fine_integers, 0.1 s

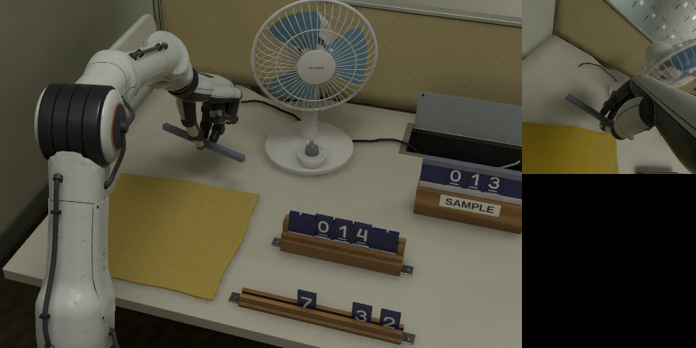R 696 288 134, 3 0 -100, 100 2 3, 7, tips 21 49 177, 34 78 178, 9 78 178, -14 60 80, -31 60 72. Base. Camera -326 -580 1046, 65 46 -60, 57 -82 -1
69574,28831,13443,21844,22315,364,722,2105,4943,17712,3405,7809,17825,886,7782,17791,-1448,6000,7951,-3114,5957,7203,0,0,0

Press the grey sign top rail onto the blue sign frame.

69179,23545,13429,21362,22799,215,0,2198,6249,17349,3217,7290,17641,888,7244,17578,-1482,6042,7915,-3053,5950,7195,3,2,-1
